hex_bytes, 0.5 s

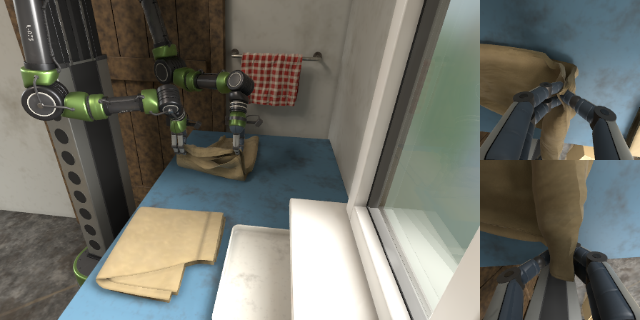R -214 504 982, 0 100 2, -13 2 -99, 2, tips 0 -16 144, 12 3 146, -12 3 146. L -1 477 938, 1 100 7, -14 7 -99, 0, tips 0 8 143, 12 -3 146, -12 -2 146. Base. Camera 597, 1 48 88, 100 -2 0

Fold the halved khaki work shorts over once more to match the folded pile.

8096537957DE80581AFFF8008008008008008008008008008075E079D7708027FFFFF800800800800800800800800800800800800
